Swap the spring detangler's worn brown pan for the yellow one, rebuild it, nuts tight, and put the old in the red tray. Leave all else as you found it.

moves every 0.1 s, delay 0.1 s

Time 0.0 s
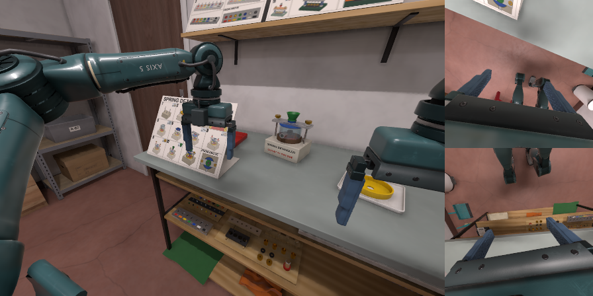C525 R551553286500600500408500540110e609510240 L486555348499600500592500460110e420511316 E524525

hold
R500498500 L500498500
R500494500e500494500 L500494500e500494500
R500489500e500488500 L500489500e500488500
R500484500e500483500 L500484500e500483500
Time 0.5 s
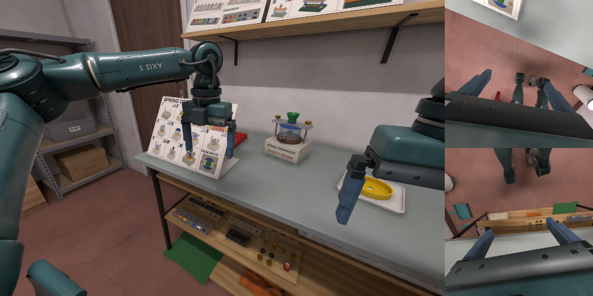C525 R551552286500600500408500540110e609511240 L486554348499600500592500460110e420512316 E524525

R500480500e500481500 L500479500e500481500
R500475500e499478500 L500475500e501478500
R500475500e499478500 L500476500e501478500
R500478500e500479500 L500479500e500479500
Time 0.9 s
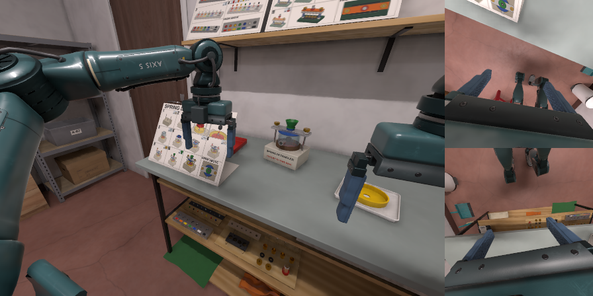C525 R551551286500600500408500540110e608511240 L486553348499600500592500460110e420512316 E524525

R500479500e500479500 L500479500e500479500
R500479500e500479500 L500479500e500479500
R500479500e500479500 L500478500e500479500
R500480500e500480500 L500480500e500479500
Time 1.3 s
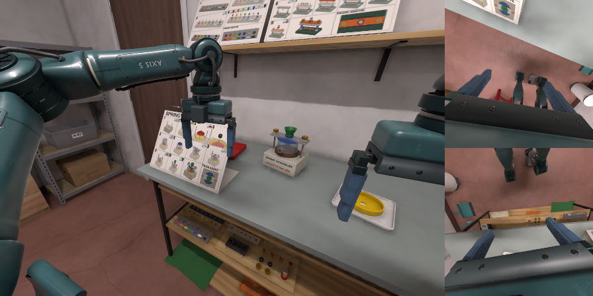C525 R551551286500600500408500540110e608511240 L486553348499600500592500460110e420512316 E524525

R500480500e500480500 L500481500e500480500
R500481500e500480500 L500481500e500480500
R500481500e500480500 L500480500e500480500
R500480500e500480500 L500480500e500480500
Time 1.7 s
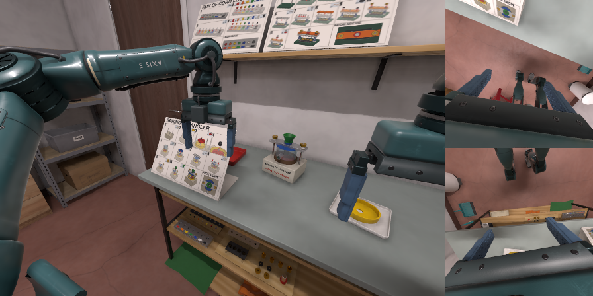C525 R551551286500600500408500540110e608511240 L486553348499600500592500460110e420512315 E524525

R500480500e500480500 L500480500e500480500
R500480500e500480500 L500480500e500480500
R500480500e500480500 L500480500e500480500
R500481500e500480500 L500481500e500480500
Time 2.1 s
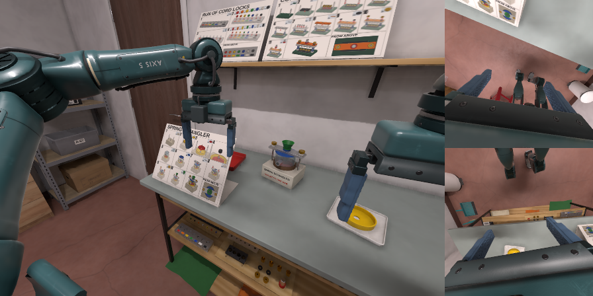C525 R551551286500600500408500540110e608511240 L486553348499600500592500460110e420512315 E524525

R500481500e500480500 L500481500e500480500
R500481500e501481500 L500481500e500481500
R500484500e501482500 L500484500e499482501
R500490500e501486500 L500490500e499486501
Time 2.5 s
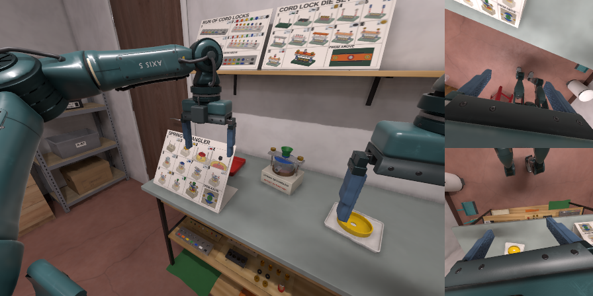C525 R551551286500600500408500540110e608511240 L486553348499600500592500460110e420512316 E524525

R500495500e501493500 L500496500e499493501
hold
hold
hold
hold
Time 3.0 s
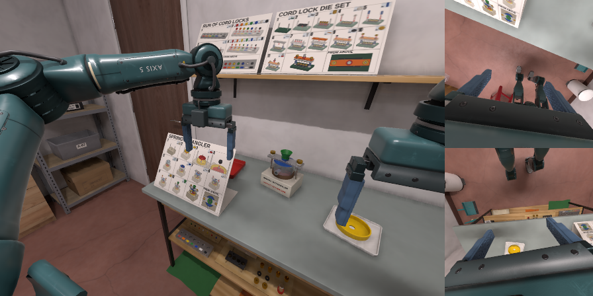C525 R551553286500600500408500540110e609511240 L486555348499600500592500460110e420512316 E524525

R500500500
B501501501
B504504502
B508508503
B512512505
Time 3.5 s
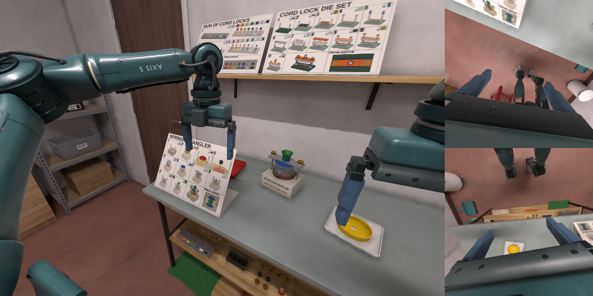C525 R551553286500600500408500540110e609511240 L486555348499600500592501460110e420512316 E524525

B516516507
B519519509
B521521510
B524524511
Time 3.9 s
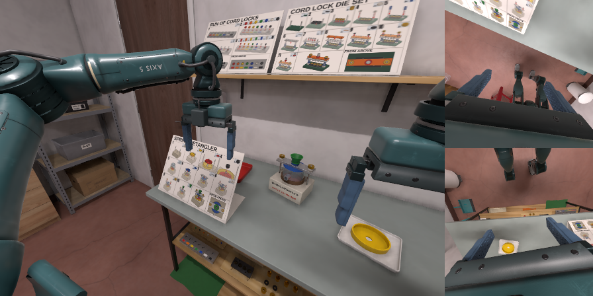C525 R551553286500600500408500540110e609511238 L486555348499600500592501460110e421512315 E524525

B527527512
B530530513
B532532514
B533534515
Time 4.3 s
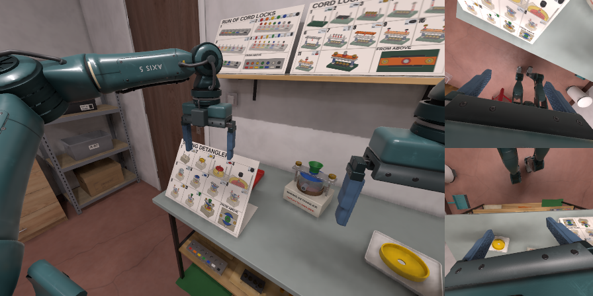C525 R551553286500600500408500540110e610511237 L486555348499600500592500460110e421512314 E524525

B534536516
B536537517
B537538517
B538539517
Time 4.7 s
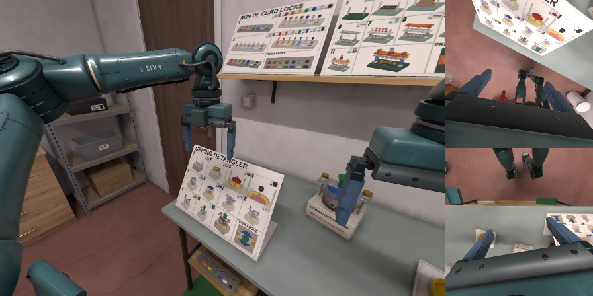C525 R551553286500600500408500540110e610511236 L486555348499600500592500460110e422512314 E524525

B538539517
B538539518
B538538517
B537538517
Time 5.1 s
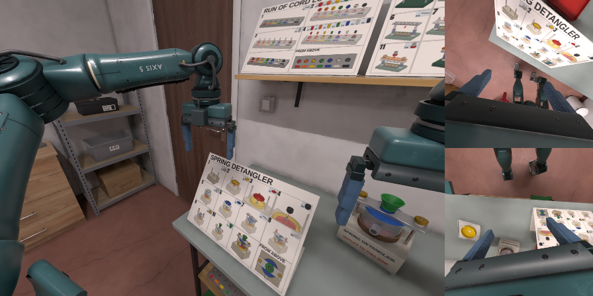C525 R551553286500600500408500540110e610510236 L486555348499600500592500460110e421512313 E524525

B536537516
B534535516
B533533515
B531531514
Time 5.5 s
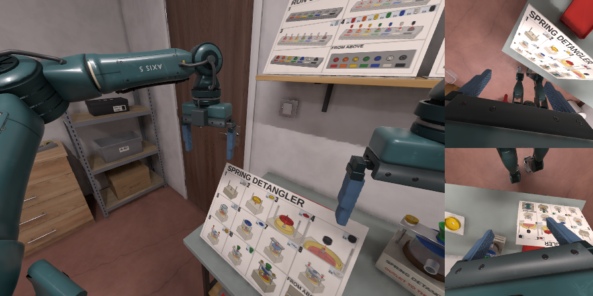C525 R551553286500600500408500540110e610510237 L486555348499600500592500460110e421512314 E524525

B529529513
B526527512
B523524511
B520520509
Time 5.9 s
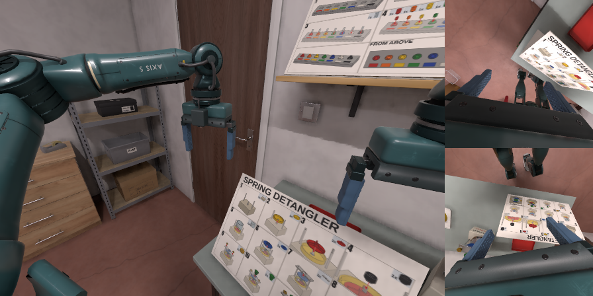C525 R551553286500600500408500540110e610510237 L486555348499600500592500460110e421512314 E524525

B517517508
B514514506
B511510505
B507507503
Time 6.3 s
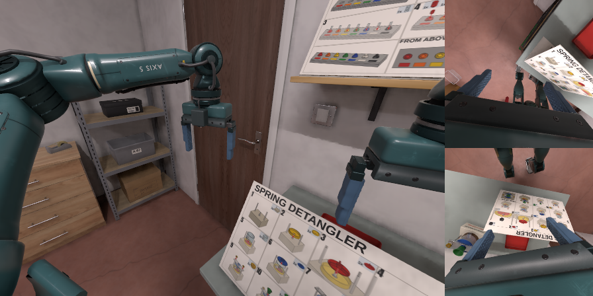C525 R551553286500600500408500540110e609510239 L486555348499600500592500460110e420512315 E524525

hold
hold
hold
hold
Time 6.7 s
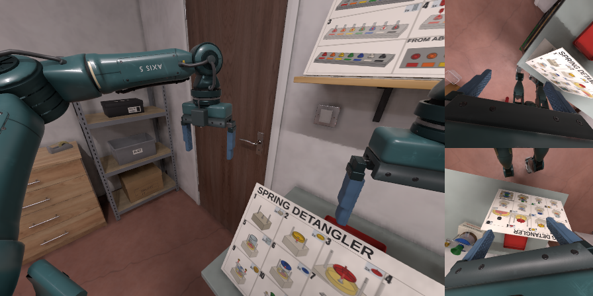C525 R551553286500600500408500540110e609511240 L486555348499600500592500460110e420512316 E524525

hold
hold
hold
hold
E490502
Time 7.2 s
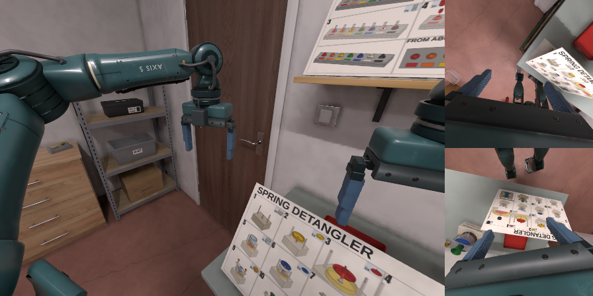C525 R551553286500600500408500540110e609511240 L486555348499600500592500460110e420512316 E524525

E468507
E438514
E406521
E378527
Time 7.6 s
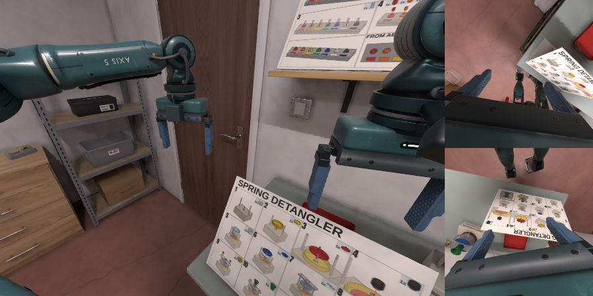C527 R540552294500600500403500525110e605510258 L467554345499600500597500475110e406511302 E514527

E359531
E350533
E351532
E363530
